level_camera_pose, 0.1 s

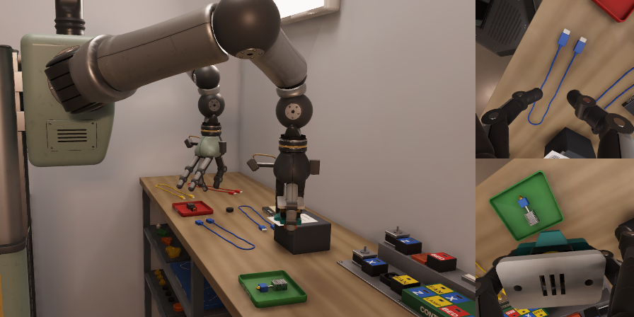R 117 288 944, 0 100 1, 8 -1 100, 72, tips 0 -48 145, 23 79 145, 0 42 147, -23 78 145. L -75 295 1295, 0 100 0, 63 0 78, 29, tips 0 24 145, 23 -102 129, 0 -23 146, -23 -103 129. Base. Camera 431, 0 16 99, 100 -2 0
R529572486500600501508499600072t500500500i500500500m500500500r500500500 L481574574500600500563500578029t500500500i500500500m500500500r500500500 B500500500

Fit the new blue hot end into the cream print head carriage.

R529572486500600501508499600058t500511499m500481497r500501500 L484574566500600500591500540029
